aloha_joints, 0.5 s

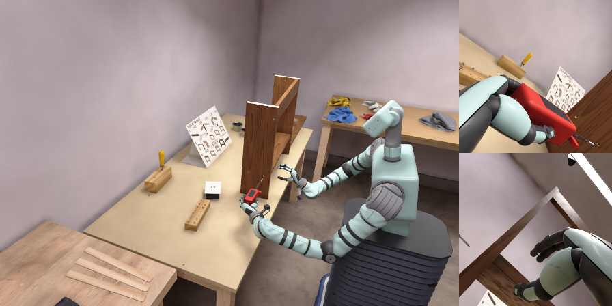R joints 33 38 -53 102 -68 -78 136, 564 -141 872, 99 2 -10, 10 0 100, 46, tips 13 10 104, 18 68 105, 3 69 105. L joints 35 10 17 83 100 -66 37, 626 155 876, 10 -99 -2, -99 -10 0, 37, tips 12 -16 105, 17 -67 106, 3 -65 106. Torso joints 172. Base. Camera 277 1358 1787, 32 -82 -47, -92 -38 4
[0.617, 0.179, 0.289, 1.446, 1.752, -1.158, 0.653, 0.46, 0.012, -0.016, 0.105, 0.017, -0.067, 0.106, 0.003, -0.065, 0.106, 0.585, 0.658, -0.928, 1.779, -1.189, -1.363, 2.382, 0.57, 0.013, 0.010, 0.104, 0.018, 0.068, 0.105, 0.003, 0.069, 0.105, 0.172, 0.000, 0.000, 0.000]

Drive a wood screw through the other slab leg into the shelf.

[0.616, 0.178, 0.289, 1.445, 1.753, -1.157, 0.652, 0.28, 0.015, -0.042, 0.097, 0.017, -0.064, 0.106, 0.003, -0.052, 0.103, 0.688, 0.594, -0.935, 1.617, -1.178, -1.335, 2.429, 0.57, 0.013, 0.010, 0.104, 0.018, 0.067, 0.105, 0.004, 0.068, 0.105, 0.173, 0.000, 0.000, 0.000]
